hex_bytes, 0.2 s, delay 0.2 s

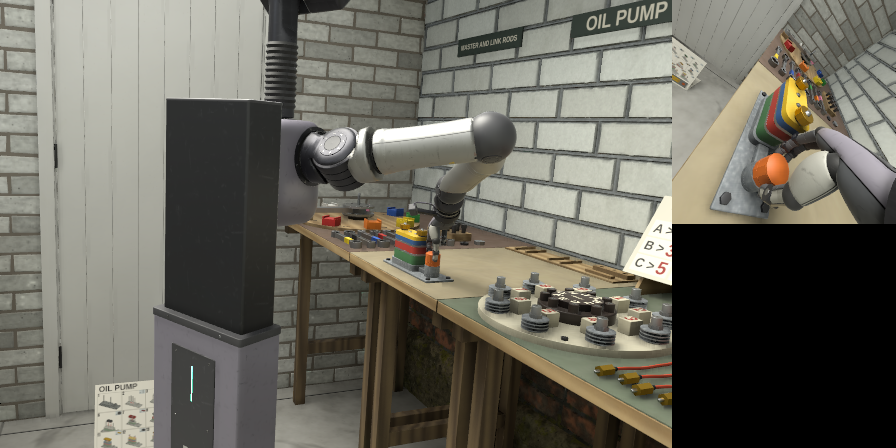R 260 292 1410, 0 100 0, 4 0 100, 37, tips 12 14 105, 20 63 106, 5 64 106, -8 34 55. Base. Camera 1203, 1 16 99, 100 -6 0

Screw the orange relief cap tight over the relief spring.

8008017FC807802988C7A80980D7F47F780D7F78007FC7F4800800800800800800
